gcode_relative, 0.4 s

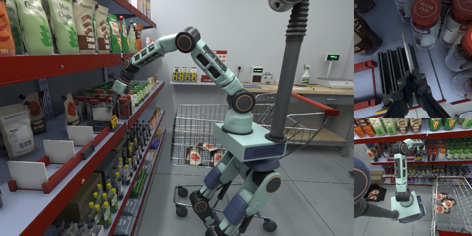R 637 -354 1000, 47 -16 -87, -32 -95 1, 3. Base. Camera 546 798 1317, -24 -92 -32, -97 25 2

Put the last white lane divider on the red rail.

G91 G1 X0.3 Y1.9 Z28.5 A0.0 B0.0 C0.0 S0.0
